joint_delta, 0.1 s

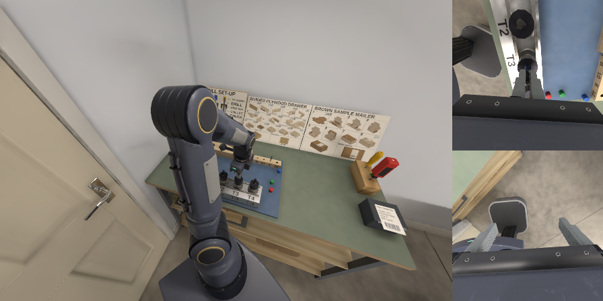R joints 8 4 14 94 -21 85 8, 391 -279 1196, 0 0 -100, 0 -100 0, 110. L joints -25 8 -53 120 -16 47 95, 320 367 1016, -1 0 -100, 92 38 0, 7. Torso joints 580. Base. Head 54 45. Camera 20 66 1597, 42 57 -71, 80 -59 0

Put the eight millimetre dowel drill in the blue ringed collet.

R500500500501500499500500 L504531482509534464467493 B500500500 E499500
